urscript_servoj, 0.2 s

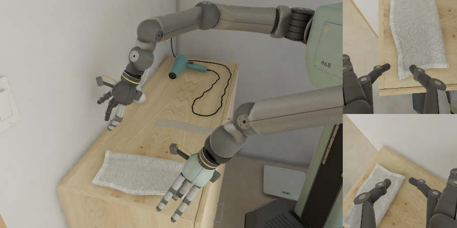R joints 97 34 -98 61 -63 -11 -146, 799 -312 151, 51 -6 -86, -13 -99 -1, 39, tips 0 -29 145, 23 103 129, 0 28 147, -23 101 131. L joints 101 12 -123 75 -33 9 -160, 693 -32 54, 30 -40 -87, -78 -62 1, 42, tips 0 31 145, 23 -103 129, 0 -29 147, -23 -103 129. Torso joints 734. Camera 980 452 655, -40 -75 -53, -88 48 0
servoj([1.6927, 0.5898, -1.7042, 1.0618, -1.1064, -0.1837, -2.5536]) # right
rq_move(175) # right
set_thumb([0.000, -0.029, 0.145]) # right
set_index([0.023, 0.103, 0.129]) # right
set_middle([0.000, 0.028, 0.147]) # right
set_ring([-0.023, 0.101, 0.131]) # right
servoj([1.7558, 0.2092, -2.1410, 1.3094, -0.5785, 0.1656, -2.7907]) # left
rq_move(169) # left
set_thumb([0.000, 0.031, 0.145]) # left
set_index([0.023, -0.103, 0.129]) # left
set_middle([0.000, -0.029, 0.147]) # left
set_ring([-0.023, -0.103, 0.129]) # left
set_torso([0.734])

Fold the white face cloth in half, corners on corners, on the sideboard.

servoj([1.6931, 0.5911, -1.7039, 1.0646, -1.1069, -0.1848, -2.5524]) # right
rq_move(174) # right
set_thumb([0.000, -0.030, 0.145]) # right
set_middle([0.000, 0.029, 0.147]) # right
set_ring([-0.023, 0.103, 0.129]) # right
servoj([1.8085, 0.2321, -2.1137, 1.3738, -0.6274, 0.1431, -2.7249]) # left
rq_move(168) # left
set_middle([0.000, -0.030, 0.147]) # left
